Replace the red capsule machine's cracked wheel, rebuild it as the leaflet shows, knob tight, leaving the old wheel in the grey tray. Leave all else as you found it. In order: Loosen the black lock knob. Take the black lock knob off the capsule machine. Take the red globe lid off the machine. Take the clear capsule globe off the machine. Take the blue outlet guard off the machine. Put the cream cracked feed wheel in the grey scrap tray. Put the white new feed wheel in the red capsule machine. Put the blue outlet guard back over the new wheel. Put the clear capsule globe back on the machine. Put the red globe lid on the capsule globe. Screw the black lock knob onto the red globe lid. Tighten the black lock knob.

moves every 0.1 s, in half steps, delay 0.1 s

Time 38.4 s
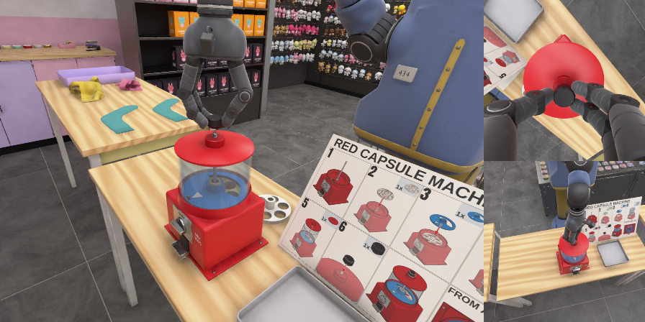C528 R486545381500600500401500513023t500474676i515520678m485519678e522411480

R428470521500528500500t500512496i500491497m500491497e434556530
R409500526502534500500t500513496i500490497m500490497e419580525
R404532527502536500500t500514495m500489496e419588515
R413554526502538500500
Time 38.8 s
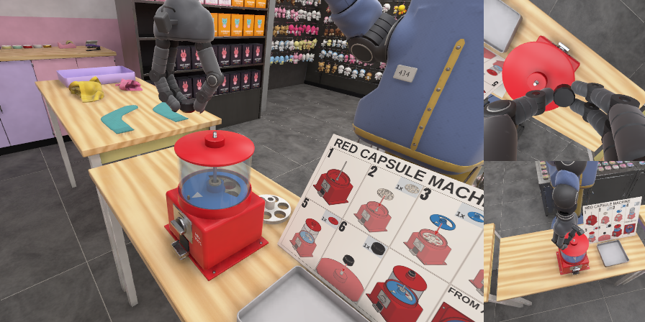C528 R470541386500600500406500534023t500474676i515519678m485519678e510421488

R427568523500538502500i500489496e441578503
R438576518500540502500e438590506
R449584516500540502500e445586503
R455590513500538502500t500512496i500490497m500490497e454578495
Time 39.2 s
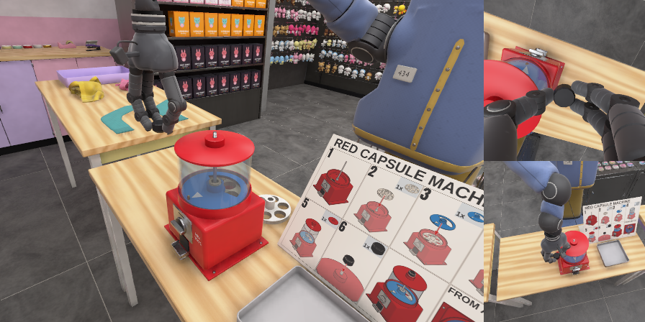C528 R454556390501600500419500559023t500474676i515519678m485519678e497438490

R464592510500538502500t500513495i500489496m500489496e461572492
R470594507500538502500
R476598508500538502500
R481604507500538502500t500513496e460594500
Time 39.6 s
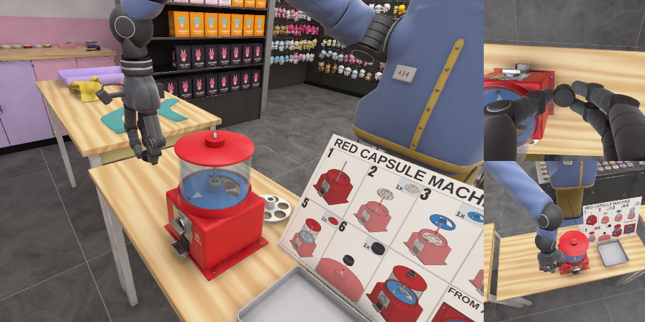C528 R446577393500600501439500579023t500474676i515519678m485519678e488452490

R485606504500538502500e457608501
R488610502500538500500
R491608503500536500500
R498604502498532502500
